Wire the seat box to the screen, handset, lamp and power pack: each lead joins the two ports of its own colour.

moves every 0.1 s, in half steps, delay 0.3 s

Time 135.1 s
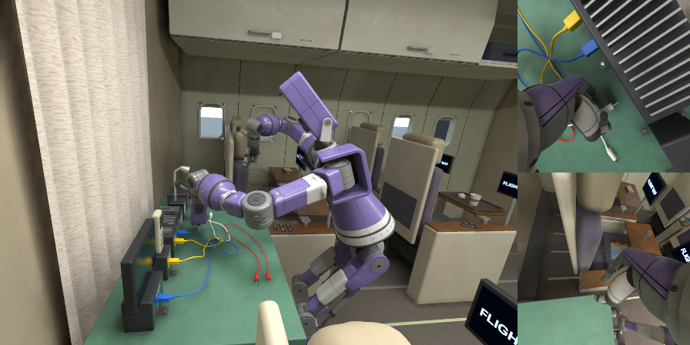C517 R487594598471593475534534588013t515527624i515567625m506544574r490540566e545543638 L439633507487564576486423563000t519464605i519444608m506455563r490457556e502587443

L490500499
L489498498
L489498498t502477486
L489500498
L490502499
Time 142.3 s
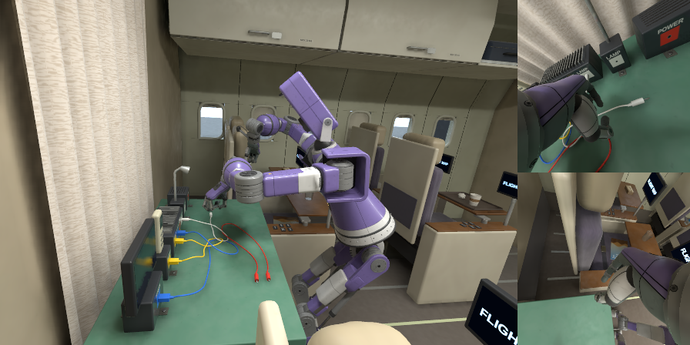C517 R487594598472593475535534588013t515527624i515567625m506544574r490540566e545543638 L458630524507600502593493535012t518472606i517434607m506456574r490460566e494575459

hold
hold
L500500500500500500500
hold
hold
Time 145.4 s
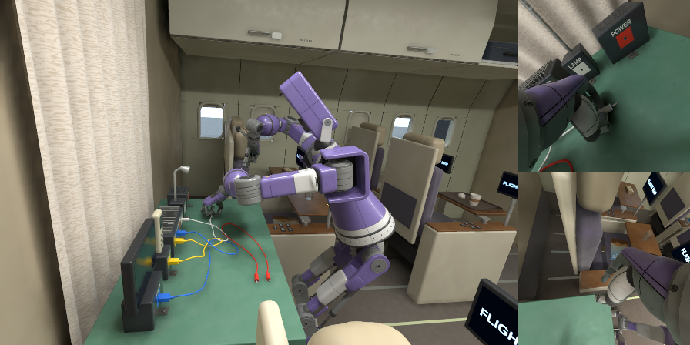C517 R487594598471593475534534588013t515527624i515567625m506544574r490540566e545543638 L451644535500600500598500521000t518464605i519444608m507456565r490459558e494581468

L536458506502482489500
L553466508508468477500e498490514
L561482507513456466500e499504516
L561492505517448461500e502516510
L558498505521446462500e503514500
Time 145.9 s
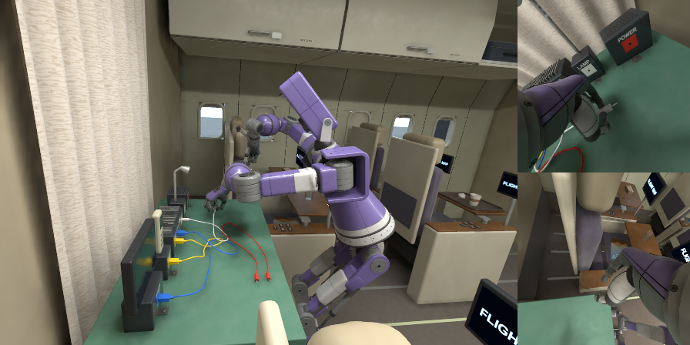C517 R487594598471593475534534588013t515527624i515567625m506544574r490540566e545543638 L456636536505600502596494529000t518464605i519444608m507455563r490457556e494579468

L555498505524444465500e504508484
L550500502528444466500e506518473
L517500497531444469500
L481498491534444472500
L456500486537444477500i506524481r500499500
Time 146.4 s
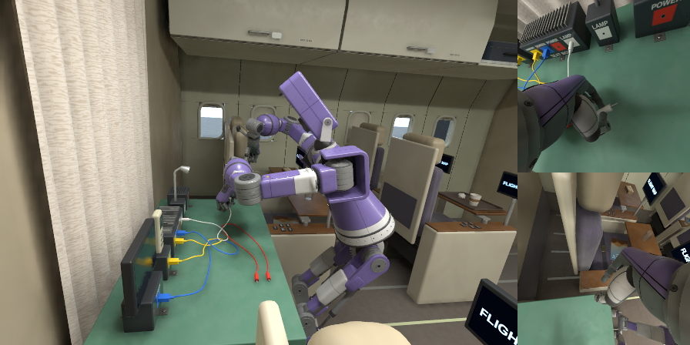C517 R487594598471593475534534588013t515527624i515567625m506544574r490540566e545543638 L472634539529591528566459563000t518464605i519444608m507455563r490457556e494581469

L448502485539446481500
L447502487539448487500
L446502488539448490500
L449504488537454493500
L454502490530462497500
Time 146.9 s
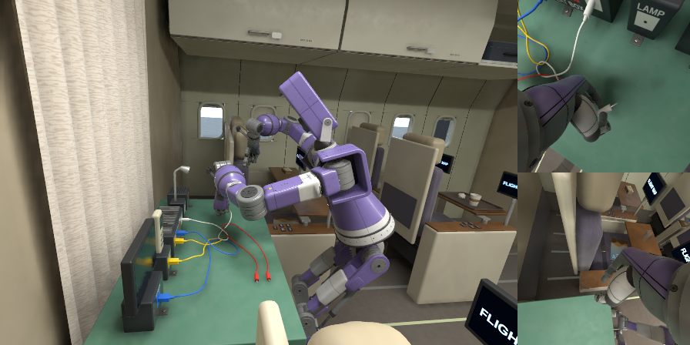C517 R487594598471593475534534588013t515527624i515567625m506544574r490540566e545543638 L464633537520567572517425564000t518464605i519444608m507455563r490457556e499591456

L460502490524468500500
L467502494518476501500
L476502497513484501500
L484500499507490501500
hold
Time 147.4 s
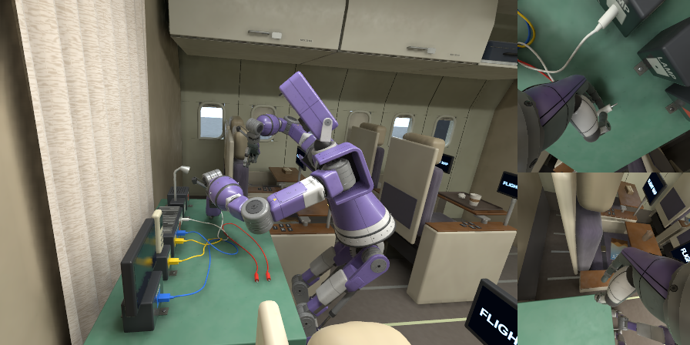C517 R487594598471593475534534588013t515527624i515567625m506544574r490540566e545543638 L452633536496547588497412546000t518464605i519444608m507455563r490457556e503597451

hold
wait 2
Lt504477486i506524480
L500500500
hold
hold
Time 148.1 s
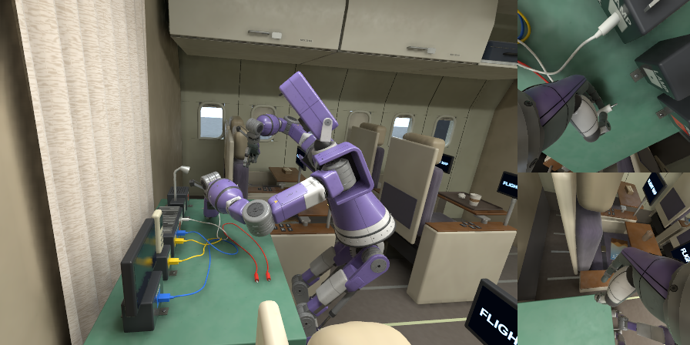C517 R487594598471593475534534588013t515527624i515567625m506544574r490540566e545543638 L449633535490543590495410542000t518464605i519444608m507455563r490457556e504598450

L490500499501498501500
L477500495501496501500
L460502493500494503500
L450502492499492504500
L449500491499490507500
L454500493500492506500
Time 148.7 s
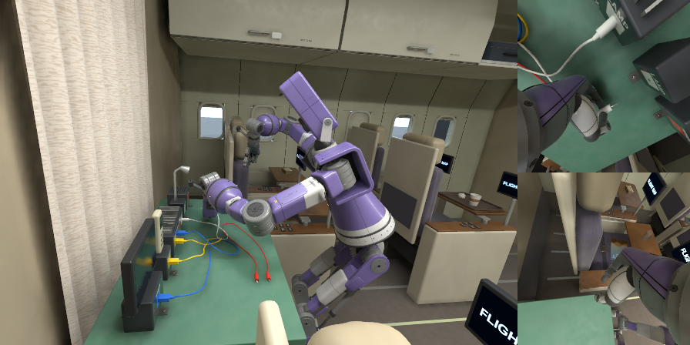C517 R487594598471593475534534588013t515527624i515567625m506544574r490540566e545543638 L446633535489542590494409542000t518464605i519444608m507455563r490457556e503598451

L463500493500494503500
L472500495
L480500498
L487500499
L490500499
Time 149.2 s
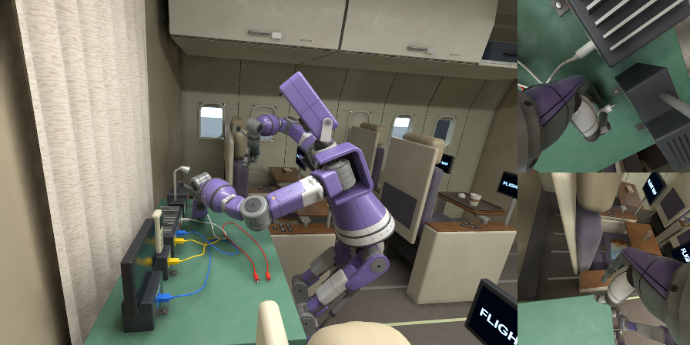C517 R487594598471593475534534588013t515527624i515567625m506544574r490540566e545543638 L434633533482542589495409542000t518464605i519444608m507455563r490457556e501596456

L489500498
L489500498
L489500498
L490500499
L490500499
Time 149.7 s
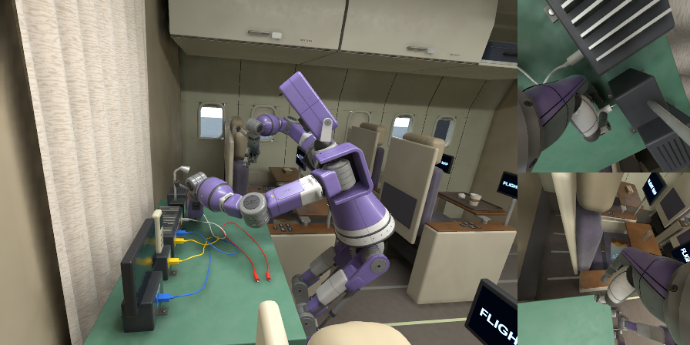C517 R487594598471593475534534588013t515527624i515567625m506544574r490540566e545543638 L431633532481542589495409542000t518464605i519444608m507455563r490457556e500595458

hold
hold
hold
hold
Lt504478487i506524479
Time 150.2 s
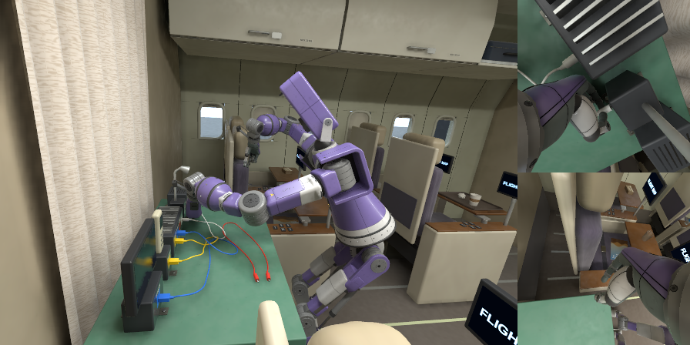C517 R487594598471593475534534588013t515527624i515567625m506544574r490540566e545543638 L429633532481542589495409542000t517464605i519443608m507455563r490457556e500594459

hold
hold
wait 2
L494498500
L490498502
L487498502
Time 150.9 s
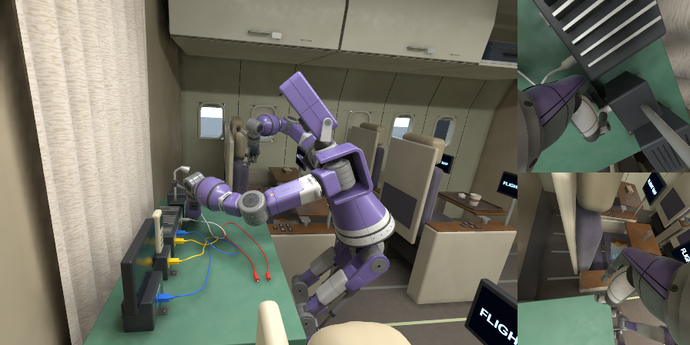C517 R487594598471593475534534588013t515527624i515567625m506544574r490540566e545543638 L429633532481542589495409542000t517464605i519444608m507455563r490457556e500594459

L486496501
L484496499
L482496499
L479494499500500503500
L476494500t505477484i506524482
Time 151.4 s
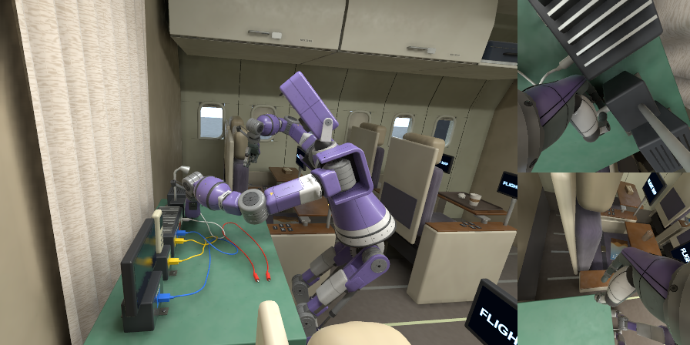C517 R487594598471593475534534588013t515527624i515567625m506544574r490540566e545543638 L428633532482542589495409542000t517464605i519443608m507455563r490457556e499594461

L474494498
L474494498
hold
hold
hold
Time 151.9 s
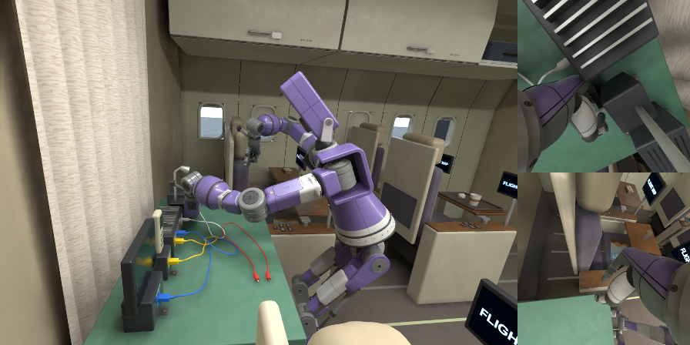C517 R488594598471593475534534588013t515527624i515567625m506544574r490540566e545543638 L427633532481542589495409542000t513463604i518443608m507455563r490457556e499593462

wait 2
L476494500
L473492500
L472492501
L476492505
L475492504
L472492504
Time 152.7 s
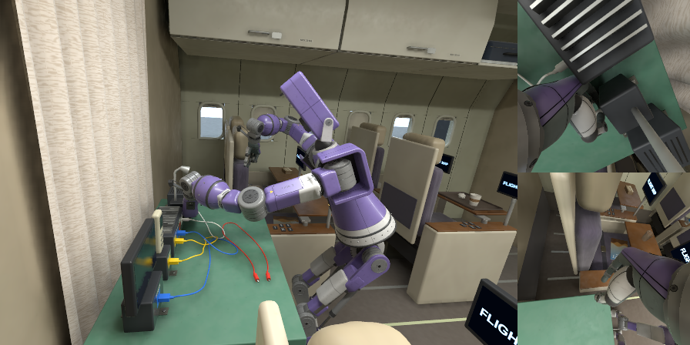C517 R488594598471593475534534588013t515527624i515567625m506544574r490540566e545543638 L425633532481542589494409542000t513463604i518442608m507455563r490457556e498592463

hold
hold
hold
hold
hold
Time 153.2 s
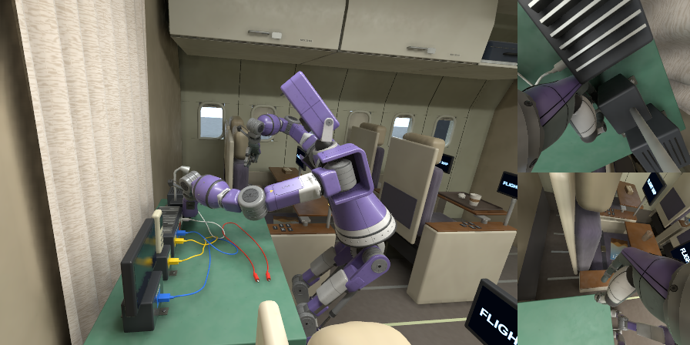C517 R488594598471593475534534588013t515527624i515567625m506544574r490540566e545543638 L425633532480542589493409541000t512462603i518442608m507455563r490457556e498592464

L485494502
L492496500t509479487i506525481
L499498501
L504500501
hold
Lt505483491i504520487
Lt501494497i501508496
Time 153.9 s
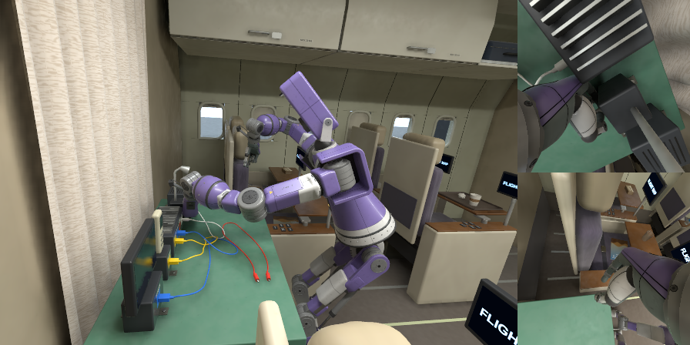C517 R487594598471593475534534588013t515527624i515567625m506544574r490540566e545543638 L425633532479542589494409541000t513462603i518442608m507455563r490457556e498593462

L499500501t499500500i499500500
Lt500501500i500499500
L499500501t500502500i500499500
Lt500503500i500499499
Lt501506501i500495499m500500502r500501502
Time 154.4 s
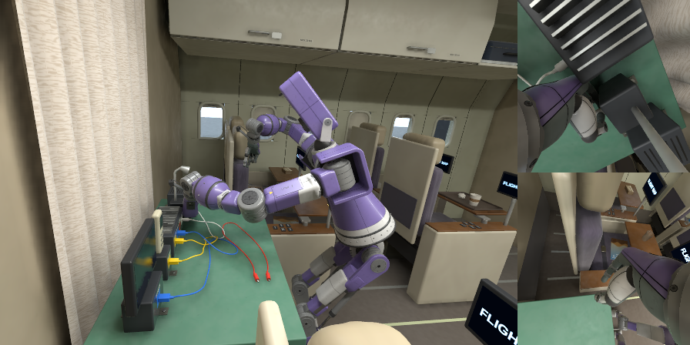C517 R487594598472593475534534588013t515527624i515567625m506544574r490540566e545543638 L425633532481541589495409541000t513463604i518440609m507455563r490457556e498593462

Lt503510502i499492498m500501505r500501505
Lt503506502i499494499m500502507r500501505
Lt503502502i500498500m500501507r500501505
Lm500500506r500501505
Lt501500500i500501500r500501504
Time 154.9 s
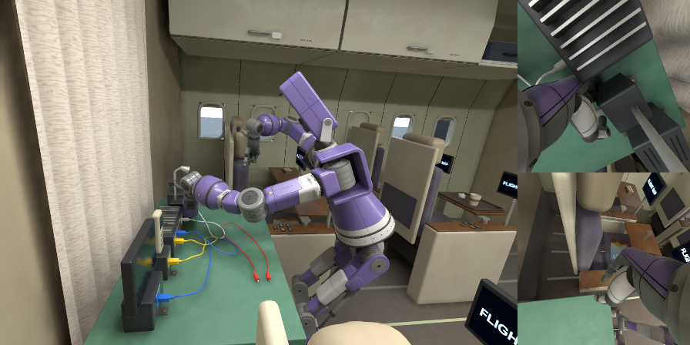C517 R487594598471593475534534588013t515527624i515567625m506544574r490540566e545543638 L425633532481541589496409541012t515472605i517433608m507456566r490458559e499593462

Lr500501503
L501500499
L504494490
L512486478499502499500
L525466464494510500500
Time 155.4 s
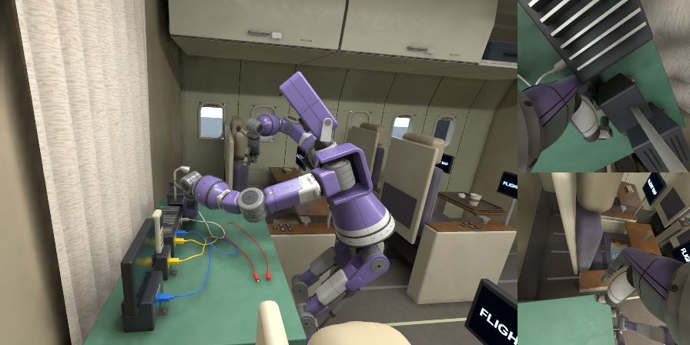C517 R487594598471593475534534588013t515527624i515567625m506544574r490540566e545543638 L426632532481541589496409541013t517473606i517433608m507456574r490459566e499593462

L540448450489520500500e503474443
L554436438482532502500m500500501e503462435
L564436431475542504500
L568444427470550505500
L568448424469554507500
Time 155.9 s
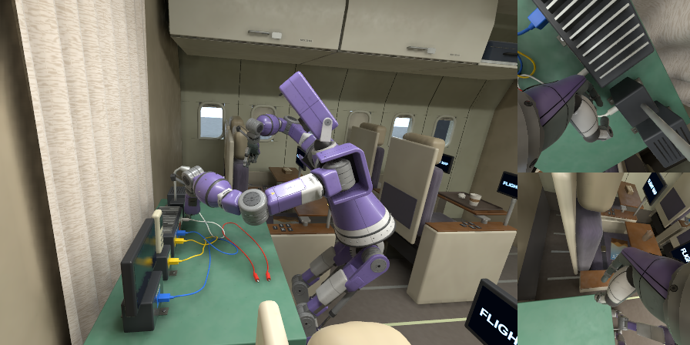C517 R487594598471593475534534588013t515527624i515567625m506544574r490540566e545543638 L432624524488546588500412547013t517473606i517433608m507456574r490460566e499591454

L569456422468556511500
L569456422469558515500
L569458425472558518500
L571458426474558519500
L573458423475558524500
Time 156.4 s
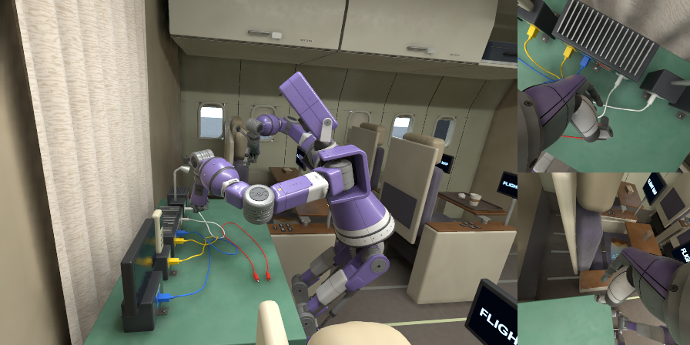C517 R487594598472593475534534588013t515527624i515567625m506544574r490540566e545543638 L452611502521570568536430562013t517473606i517433608m507456574r490460566e504580435

L573456423478556524500e556468424
L573458423483550525500e568468424
L573460423487546523500
L565466432491538519500
L553472446493530513500
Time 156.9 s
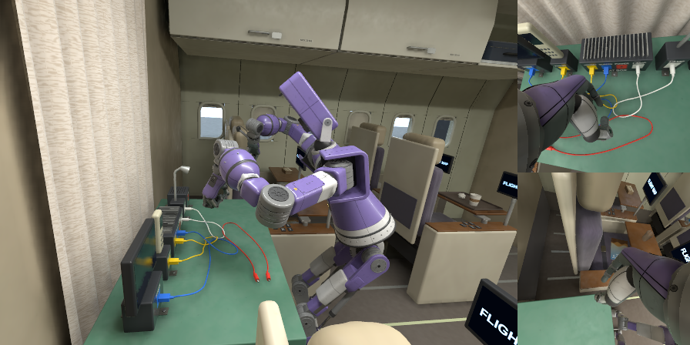C517 R487594598472593475534534588013t515527624i515567625m506544574r490540566e545543638 L469602484531586541572451549013t517473606i517433608m507456574r490460566e513574420

L535478462495520509500
L520486478499510504500
L510494490
hold
hold
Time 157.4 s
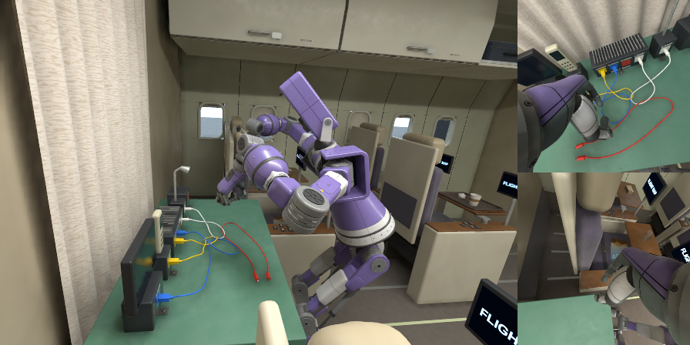C517 R487594598471593475534534588013t515527624i515567625m506544574r490540566e545543638 L483594469527593527589466530013t517473606i517433608m507456574r490460566e531569405

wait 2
B500502503
B500507511
B500514522
B500522534
L500502494500500500500 B500528544
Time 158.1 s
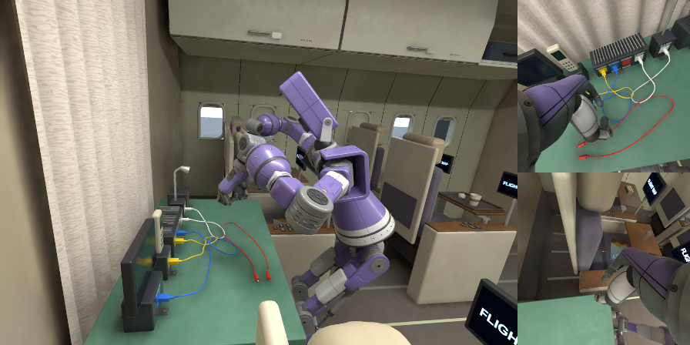C517 R487594598472593475534534588013t515527624i515567625m506544574r490540566e544543638 L484594468527592527589466530013t517473606i517433608m507456574r490460566e533568404

B499532551
B499534554
B499535555
B499533552
B499530548
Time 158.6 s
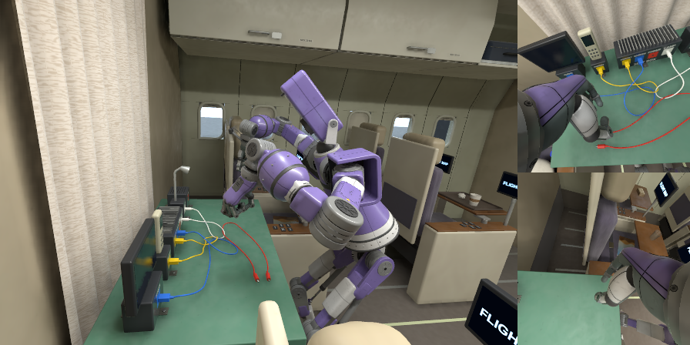C517 R477595569476593471521534592013t515527624i515567625m506544574r490540566e526543614 L492594440523593530584466542013t517473606i517433608m507456574r490460566e554568381

B499524539
B500518529
B500511517
hold
hold
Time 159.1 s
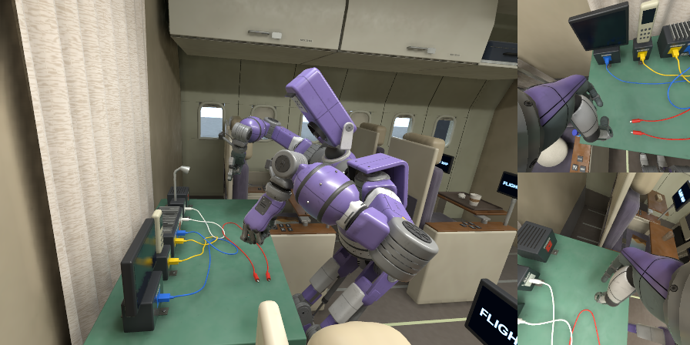C517 R471594533481593468506534594013t515527624i515567625m506544574r490540566e512543588 L508594409517592534576466556013t517473606i517433608m507456574r490460566e576568363

hold
hold
hold
hold
Rt500497501i499503501
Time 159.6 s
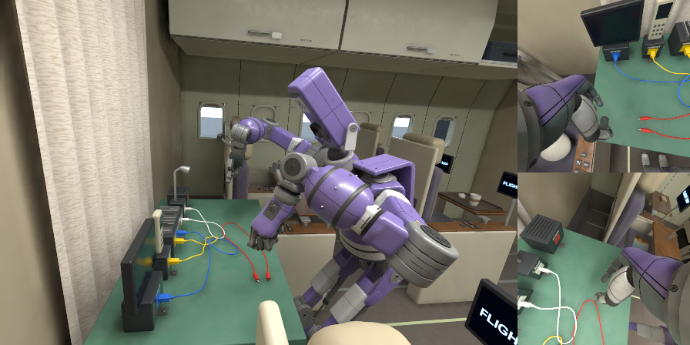C517 R471594530481593467504534594013t515527624i515567625m506544574r490540566e512543587 L510594406517593534575466557013t517473606i517433608m507456574r490460566e578568362

Rt500487502i499515502
Rt500473501i499528501
Rt500467498i500532497
Rt501474497i501523496
Rt500485497
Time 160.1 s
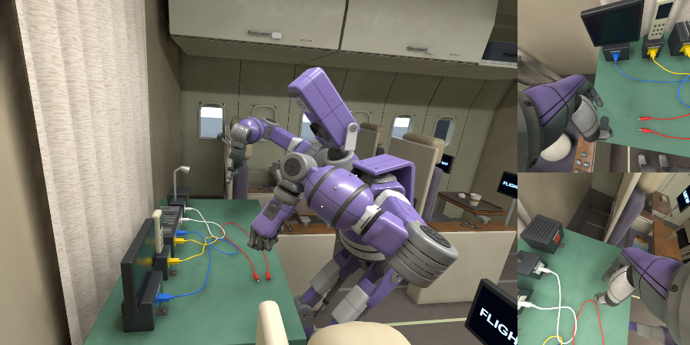C517 R471594530481593467504534594026t515519626i515577627m506544574r490540566e512543587 L510594406517593534575466557013t517473606i517433608m507456574r490460566e578568362

hold
hold
R505504491501494499500t500501500i500498500
R512510478504488498500t500507502i500493502
R522520455506476497500t500512501i500488501
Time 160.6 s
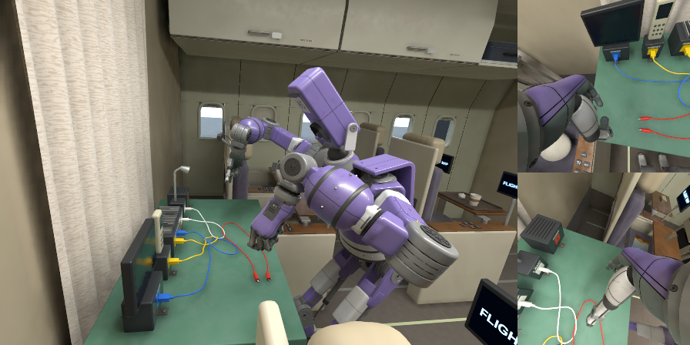C517 R471594530481593467504534594072t515488623i515605624m506544574r490540566e512543587 L510594406517593534575466557013t517473606i517433608m507456574r490460566e578568362

R531528434508464497500t500514500i499485497
R539534416511452497500t500511497i500488494
R547540405513446498500t500509492i500489486e449474420
R551542397513442498500t500512484i501489485e447472404
R551542397514444499500t501510486i501490490e448478392
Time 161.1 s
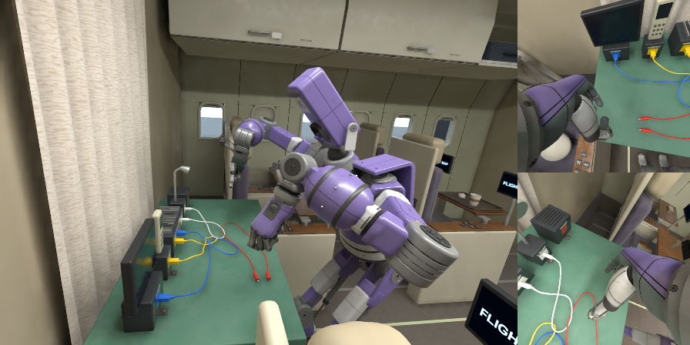C517 R476599519489595469485529595050t515502624i515589623m506544574r490540566e505540578 L510594406517593534575466557013t517473606i517433608m507456574r490460566e578568362

R550542399513444501500t501511490i502490496e452492384
R551544397513442501500t501511496i501494499e458496374
R551542400513444504500t501508499i501495500e469500368
R553542399512444505500i500495500e479508364
R553542399510444507500t500499500e492514364
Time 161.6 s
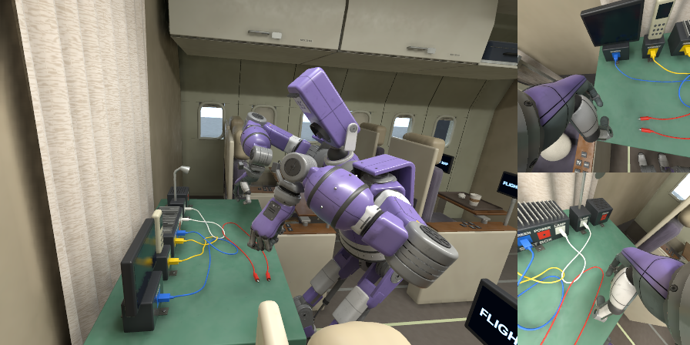C517 R490610493503598480440517578024t516519607i517572608m506544574r490540566e492536549 L510594406517593534575466557013t517473606i517433608m507456574r490460566e578568362

R552542396509442508500t500499500
R553542399509444508500t500502500
R553542402507444510500t500504500
R549540409506448511500t500504498i501495498m500500499r500500499e522536400
R543536418505454510500t500501500i500499500m501500500r500499500e514562423
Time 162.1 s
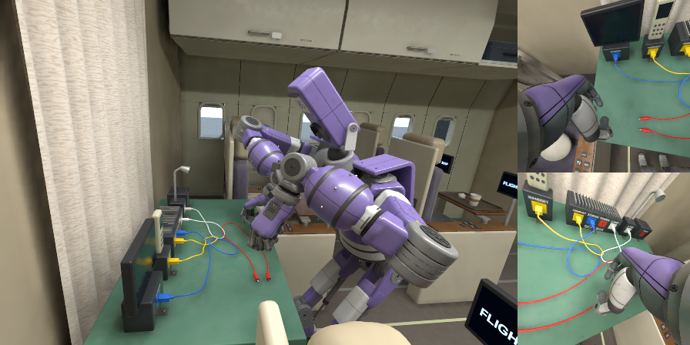C517 R502620470504600493411507544017t517524607i517567608m506544574r490540566e489538520 L510594406517593534575466557013t517473606i517433608m507456574r490460566e578568362

R537528433503462508500t500503499i500496499m500500499r500500499e508568447 Le504498498
R528522447502470507500t500500501i499502501m500500501r500500501e507556463
R518516465500480506500i500502500e503540479
R512508478500486503500e501526490
R504504490
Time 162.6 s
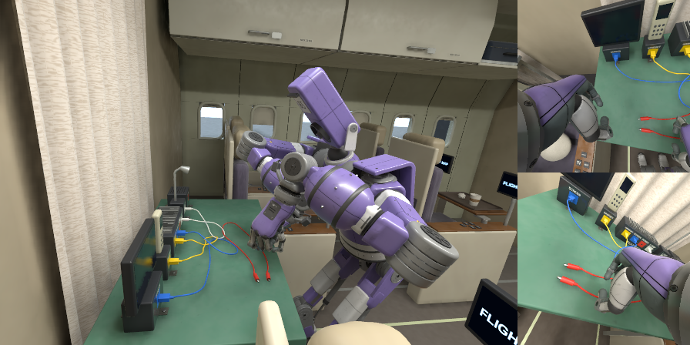C517 R514630448497600500400497502011t517528606i518564607m506543574r490540566e494551496 L510594406516593534575466557013t517473606i517433608m507456574r490460566e578568362

hold
hold
hold
hold
hold
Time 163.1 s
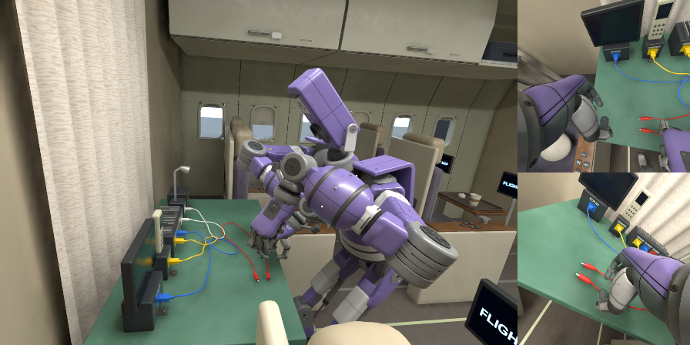C517 R517632442495600500401495491012t517528607i518566607m506543574r490540566e495557492 L510594406517593534575466557013t517473606i517433608m507456574r490460566e578569362

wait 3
R495504490e497522503
R489512479e496536502
R485526469e499552499
R483538468499500501500e501560496
R491538478e503560500
R497538492t501503499i500498500e503556503
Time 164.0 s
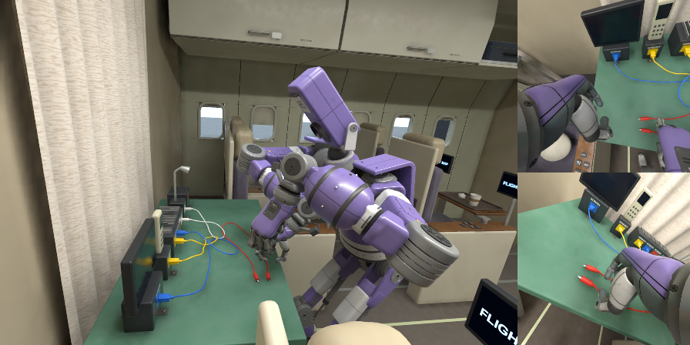C517 R515635439495600500401495491012t517528607i518566607m506543575r490540566e494563492 L510594406517593534574465557013t517473606i517433608m507456574r490460566e578568362

R499528499t500505499i500495500e500544508
R500518500t500505500e500532508
R500508500i500495500e500518506
Ri500495500
Rt500501500i500495500
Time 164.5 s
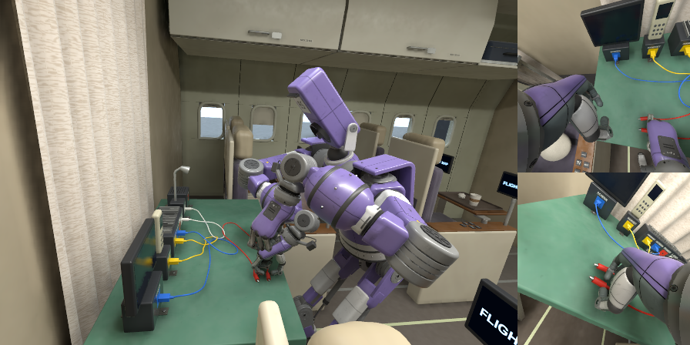C517 R513643436495600499401495491007t517531606i518563608m506543574r490540566e495574493 L510594406517593534575466557013t517473606i517433608m507456574r490460566e578568362

Rt500502500i500495500
Rt501503498i501496498m500500499r500500499
Rt502513492i503488492m500500497r500500497
Rt503522485i505480484
Rt503523484i503478483m500500497r500500497
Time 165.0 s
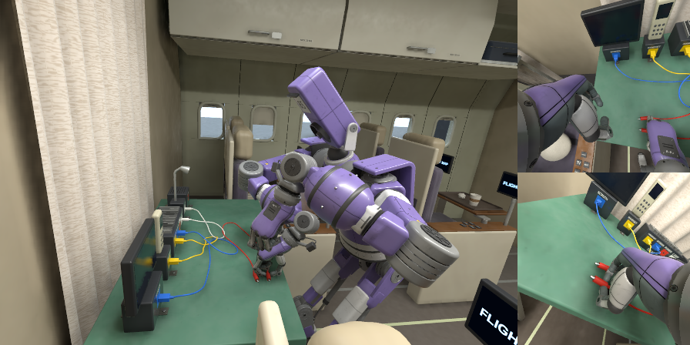C517 R513643436494600499401494491002t517534607i518558608m506543574r490540566e495577494 L510594406517593534575466557013t517473606i517433608m507456574r490460566e578568362

Rt504523485i502477483m500500497r500500497
Rm500500497r500500497
Rm500500497r500500497
Rm500500497r500500497
hold
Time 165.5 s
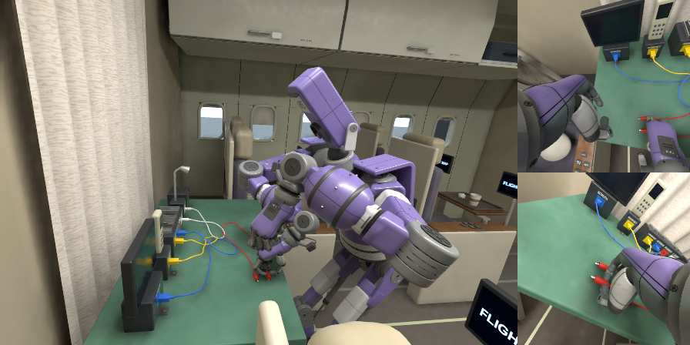C517 R513643436495600499401494491000t517537604i519557607m506543570r490540562e495577494 L510594406517593534575466557013t517473606i517433608m507456574r490460566e578568362

Rm500500497r500501497
R500498500
R500488500
R499476501i506476481m500501498r500501499e495502509
R489460517501504499500e487514529
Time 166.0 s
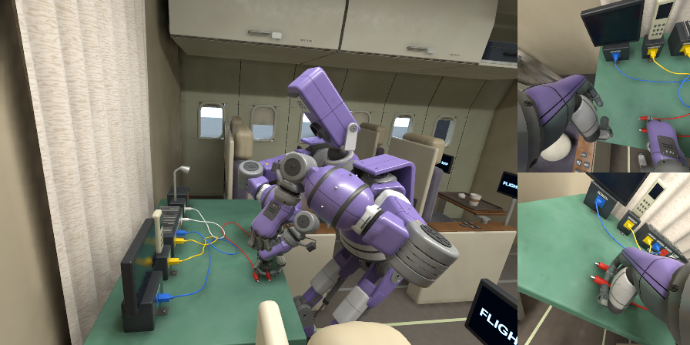C517 R513643436495600499401494491000t517537605i519557608m506543565r490541557e495577494 L510594406517593534575466557013t517473606i517433608m507456574r490460566e578568362

R477450539501508496500e478492545
R463448567501514493500e466450564
R452458584500522492500e465414574
R447466596500528489500e469408586
R447472596499530486500e480418593
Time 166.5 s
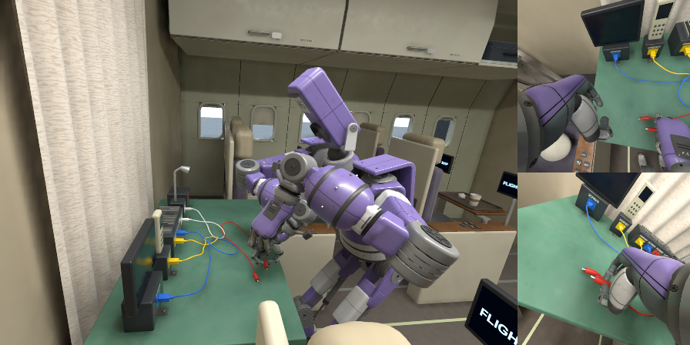C517 R510634441496600500400496495000t517537605i518557608m506544563r490542556e492576499 L510594406516593534575466557013t517473606i517433608m507456574r490460566e578568362

R447472598499532486500e484434608
R446470600498536485500e493456616
R446474597497536483500e501478623
R446474597495536485500
R447474598494538486500t505522486m500501500r500501500
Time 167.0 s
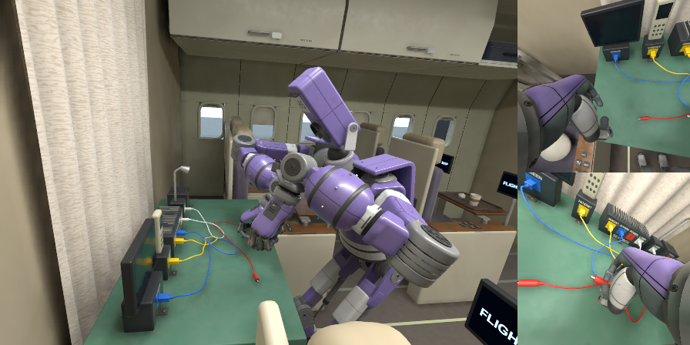C517 R498626465507600498402507520000t517537605i518557608m506544563r490542556e485556522 L510594406516593534575466557013t517473606i517433608m507456574r490460566e578568362

R447474598494540486500
R447484598492540485500
R447490598491538486500
R447500598490538488500e548510596
R447508598490538488500e550512584
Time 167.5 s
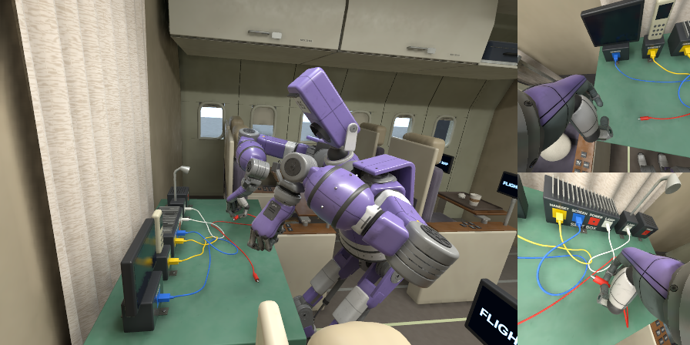C517 R484619491518597487417522551000t518537605i518557608m506545563r490543556e489553554 L510594406516593534575466557013t517473606i517433608m507456574r490460566e578568362

R447516601490540488500
R450522598490538490500
R450524598488538492500
R449526600487536493500
R450526601487536493500
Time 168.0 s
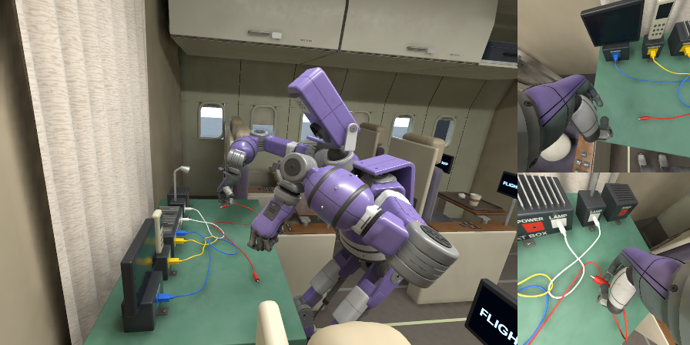C517 R471621516523593470442537573000t518537605i518557608m506545563r490543556e501557579 L510594406517593534575466557013t517473606i517433608m507456574r490460566e578568362

R452526600487534496500
R450526598487532496500
R451526594489530498500
R458522584491524498500
R463520575493520499500
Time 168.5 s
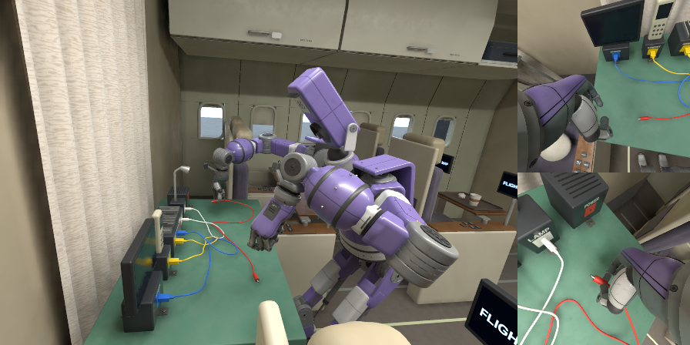C517 R456628543515586451473551582000t518537605i518557608m506545563r490543556e515563593 L510594406516593534575466557013t517473606i517433608m507456574r490460566e578568362

R470516559494516500500
R475512548496512502500
R484508532499508501500
R492504517500504500500t503522487i506476480
R496502507500502500500
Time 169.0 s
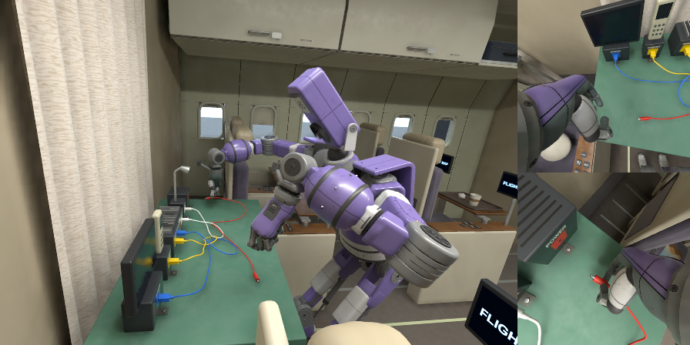C517 R447632560508582444487557581000t518537605i518557608m506545563r490543556e517565594 L510594406517593534575466557013t517473606i517433608m507456574r490460566e578568362

hold
hold
hold
R500500500
hold
hold
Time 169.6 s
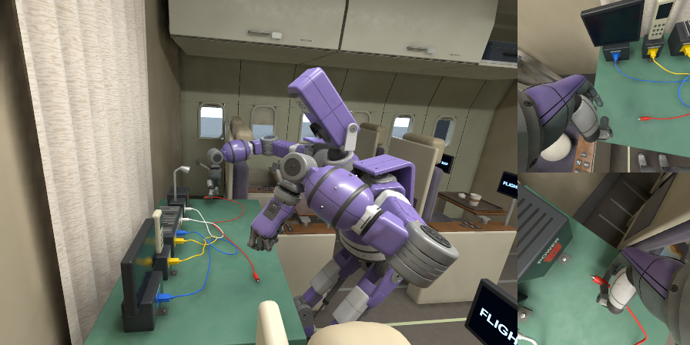C517 R446633563506582443489557581000t518536605i519557608m506545563r490543556e516566594 L510594406517593534575466557013t517473606i517433608m507456574r490460566e578568362

R490500499
R477500495
R460500493500502500500e465494473
R450500492e455494464
R449500494500502500500e455496461
R454502493499502499500
R463500496
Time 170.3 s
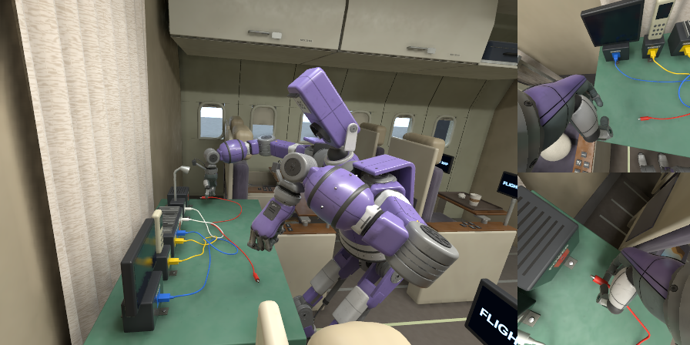C517 R438633562505582443490557581000t518536605i519557608m506545563r490543556e510565589 L510594406517593534575466557013t517473606i517433608m507456574r490460566e578568362

R472500495
R480500498
R487500499
R490500499
R490500499
